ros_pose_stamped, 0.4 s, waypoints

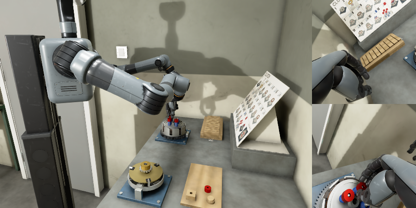R 521 71 119, 0 -1 -100, -4 100 -1, 14, tips 17 32 123, 25 64 124, 6 63 123, -13 40 60. L 625 253 205, 0 1 -100, -86 51 0, 13, tips 17 -32 124, 25 -62 124, 6 -61 124, -13 -40 66. Base. Camera 194 -963 524, 22 93 -30, 97 -23 -1
right_pose: {position: {x: 0.5211, y: 0.0706, z: 0.1194}, orientation: {x: -0.020, y: 1.000, z: -0.006, w: 0.001}}
right_gripper: {position: 0.0144}
right_thumb: {thumb_x: 0.0169, thumb_y: 0.0324, thumb_z: 0.1227}
right_index: {index_x: 0.0250, index_y: 0.0638, index_z: 0.1240}
right_middle: {middle_x: 0.0056, middle_y: 0.0628, middle_z: 0.1235}
right_ring: {ring_x: -0.0132, ring_y: 0.0402, ring_z: 0.0597}
left_pose: {position: {x: 0.6249, y: 0.2533, z: 0.2049}, orientation: {x: -0.495, y: 0.869, z: 0.004, w: 0.003}}
left_gripper: {position: 0.0128}
left_thumb: {thumb_x: 0.0168, thumb_y: -0.0321, thumb_z: 0.1236}
left_index: {index_x: 0.0248, index_y: -0.0616, index_z: 0.1243}
left_middle: {middle_x: 0.0056, middle_y: -0.0614, middle_z: 0.1243}
left_ring: {ring_x: -0.0131, ring_y: -0.0398, ring_z: 0.0664}
base: {forward: 0.0000, left: 0.0000, turn_left: 0.000}

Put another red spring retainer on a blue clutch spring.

right_pose: {position: {x: 0.5187, y: 0.0731, z: 0.1189}, orientation: {x: 0.388, y: 0.922, z: -0.001, w: -0.002}}
right_gripper: {position: 0.0000}
right_thumb: {thumb_x: 0.0189, thumb_y: 0.0459, thumb_z: 0.1189}
right_index: {index_x: 0.0240, index_y: 0.0558, index_z: 0.1221}
right_middle: {middle_x: 0.0056, middle_y: 0.0568, middle_z: 0.1216}
right_ring: {ring_x: -0.0132, ring_y: 0.0412, ring_z: 0.0577}
left_pose: {position: {x: 0.6252, y: 0.2547, z: 0.2043}, orientation: {x: -0.495, y: 0.869, z: 0.004, w: 0.003}}
left_gripper: {position: 0.0129}
left_thumb: {thumb_x: 0.0169, thumb_y: -0.0322, thumb_z: 0.1236}
left_index: {index_x: 0.0246, index_y: -0.0616, index_z: 0.1243}
left_middle: {middle_x: 0.0056, middle_y: -0.0613, middle_z: 0.1242}
left_ring: {ring_x: -0.0133, ring_y: -0.0398, ring_z: 0.0660}
base: {forward: 0.0000, left: -0.0001, turn_left: 0.000}
